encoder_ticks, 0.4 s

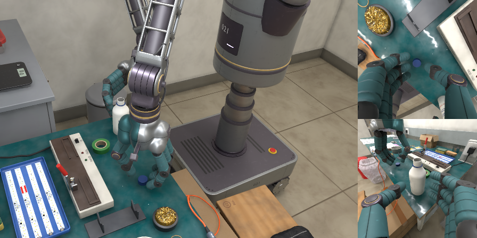R joints 24 83 11 106 125 51 -123, 687 105 78, 60 72 -34, 77 -64 0, 75, tips 0 -52 231, 37 51 234, 0 51 234, -37 50 234. L joints -6 76 -48 76 44 40 97, 752 399 50, 0 0 -100, 77 -64 0, 44, tips 0 37 232, 37 -35 235, 0 -35 235, -37 -35 235. Torso joints 237. Camera 1103 1085 907, -43 -64 -63, -87 49 9
2323,2998,2170,3259,3470,2633,654,75,0,-52,231,37,51,234,0,51,234,-37,50,234,1975,2912,1497,2912,2548,2504,3153,44,0,37,232,37,-35,235,0,-35,235,-37,-35,235,237

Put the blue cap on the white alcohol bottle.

2299,3027,2186,3211,3499,2613,652,72,0,-51,232,37,49,234,0,49,234,-37,49,235,1988,2928,1508,2903,2556,2485,3146,43,0,37,232,37,-34,235,0,-34,235,-37,-34,235,238
